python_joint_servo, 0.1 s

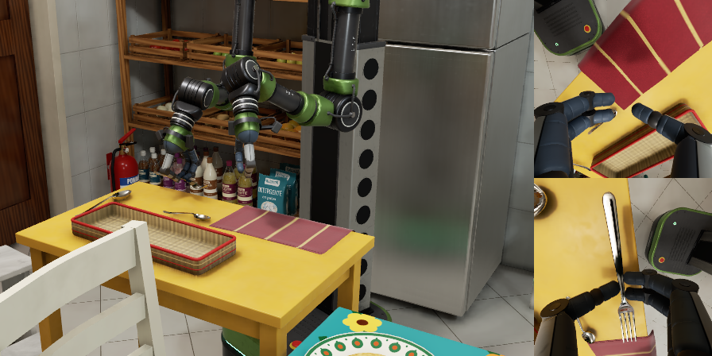R joints -35 5 99 -13 -66 -159, 487 37 40, 0 0 -100, -96 -27 0, 4, tips 0 -12 128, 12 9 130, -12 9 131. L joints 1 -3 122 -35 -96 -129, 453 288 120, 1 0 -100, 46 89 0, 20, tips 0 19 129, 12 -18 131, -12 -18 131. Torso joints 646. Base. Camera 1381 1570 666, -58 -75 -33, -79 61 0
right.servo_j([-0.614, 0.093, 1.722, -0.235, -1.158, -2.778])
right.gripper.move(0.004)
right.move_thumb(0.000, -0.012, 0.128)
right.move_index(0.012, 0.009, 0.130)
right.move_middle(-0.012, 0.009, 0.131)
left.servo_j([0.010, -0.050, 2.125, -0.610, -1.671, -2.247])
left.gripper.move(0.020)
left.move_thumb(0.000, 0.019, 0.129)
left.move_index(0.012, -0.018, 0.131)
left.move_middle(-0.012, -0.018, 0.131)
torso.move(0.646)
base.move(0.000, 0.000, 0.000)

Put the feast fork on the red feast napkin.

right.servo_j([-0.696, 0.088, 1.834, -0.364, -1.325, -2.590])
right.gripper.move(0.000)
right.move_thumb(0.000, -0.009, 0.127)
right.move_index(0.012, 0.007, 0.129)
right.move_middle(-0.012, 0.006, 0.129)
left.gripper.move(0.021)
left.move_middle(-0.012, -0.019, 0.131)
